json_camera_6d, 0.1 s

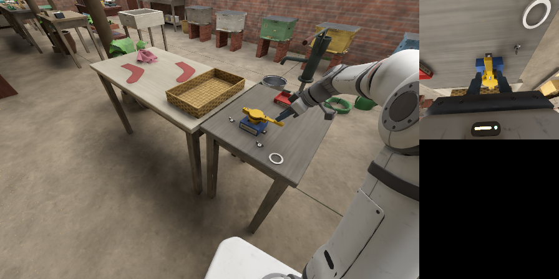R 299 -97 673, -38 36 85, -66 54 -52, 34. Base. Camera 536, 0 -70 -72
{"arm": {"position": [0.299, -0.097, 0.673], "rotation": [0.650, 0.759, -0.032, -0.657, 0.541, -0.525], "gripper": 0.034}, "base": [0.000, 0.000, 0.000]}

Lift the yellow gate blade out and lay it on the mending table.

{"arm": {"position": [0.298, -0.084, 0.686], "rotation": [0.649, 0.759, -0.040, -0.664, 0.541, -0.517], "gripper": 0.030}, "base": [0.000, 0.000, 0.000]}
